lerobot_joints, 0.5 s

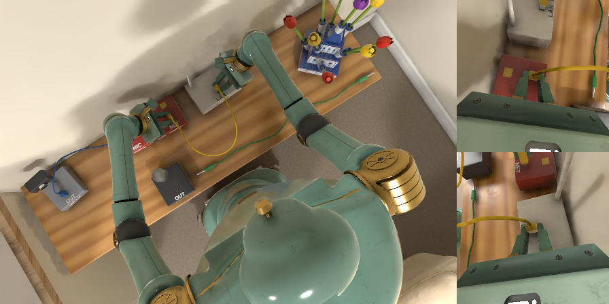R joints 28 1 0 68 79 -116 -52, 481 -122 77, -3 63 -78, 100 4 0, 19. L joints 36 14 -36 68 89 -92 -44, 483 72 76, -3 -57 -82, -100 5 0, 19. Torso joints 442. Base. Camera 205 26 1227, 7 -5 -100, -54 -84 0
{"right_j1.pos": 28.1, "right_j2.pos": 1.5, "right_j3.pos": -0.1, "right_j4.pos": 67.9, "right_j5.pos": 78.9, "right_j6.pos": -115.5, "right_j7.pos": -51.7, "right_grip.pos": 17, "left_j1.pos": 35.6, "left_j2.pos": 14.1, "left_j3.pos": -35.6, "left_j4.pos": 67.8, "left_j5.pos": 88.9, "left_j6.pos": -91.6, "left_j7.pos": -44.3, "left_grip.pos": 17, "t1.pos": 442.3, "forward.pos": 0.0, "left.pos": 0.0, "turn_left.pos": 0.0}

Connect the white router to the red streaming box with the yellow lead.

{"right_j1.pos": 28.5, "right_j2.pos": 1.4, "right_j3.pos": -0.2, "right_j4.pos": 64.9, "right_j5.pos": 77.0, "right_j6.pos": -112.6, "right_j7.pos": -54.8, "right_grip.pos": 0, "left_j1.pos": 35.6, "left_j2.pos": 13.3, "left_j3.pos": -35.4, "left_j4.pos": 64.8, "left_j5.pos": 88.0, "left_j6.pos": -90.0, "left_j7.pos": -47.0, "left_grip.pos": 0, "t1.pos": 442.0, "forward.pos": 0.2, "left.pos": 0.0, "turn_left.pos": 0.0}
